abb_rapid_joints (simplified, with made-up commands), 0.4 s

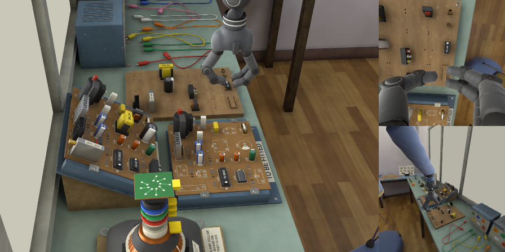R joints 119 31 -134 117 -55 10 -26, 675 -178 829, 0 0 -100, -96 -27 0, 17, tips 0 -20 159, 15 19 160, -15 19 160. Torso joints 602. Base. Camera 623 946 1591, 11 -76 -64, -99 -16 3
MoveAbsJ [118.8,31.1,-133.7,117.4,-54.8,9.6,-26.0], v10, fine, tool0;
g_MoveTo 16.6;
Set_thumb [0.0,-20.4,158.6];
Set_index [15.2,18.7,160.1];
Set_middle [-15.2,18.7,160.3];
Set_torso [602.4];
Set_base [0.0,0.0,0.0];

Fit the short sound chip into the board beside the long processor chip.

MoveAbsJ [113.3,38.7,-129.4,116.1,-61.1,5.8,-33.2], v200, fine, tool0;
g_MoveTo 16.9;
Set_thumb [0.0,-20.6,158.7];
Set_index [15.2,18.4,160.0];
Set_middle [-15.2,18.4,160.2];
Set_base [0.0,0.1,0.0];
